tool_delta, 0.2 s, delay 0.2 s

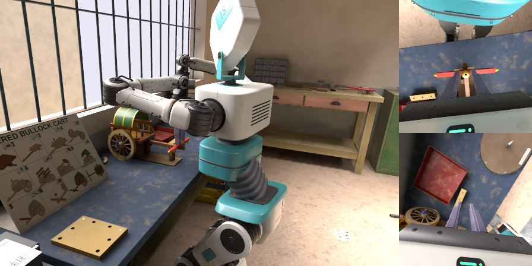R -80 346 1464, 0 100 0, 100 0 -8, 26. L -71 417 1187, 2 100 -1, -32 -1 -95, 38. Base. Camera 1334, 1 31 95, 100 -4 0

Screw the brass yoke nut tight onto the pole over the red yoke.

L500500500500500494477 B500500500
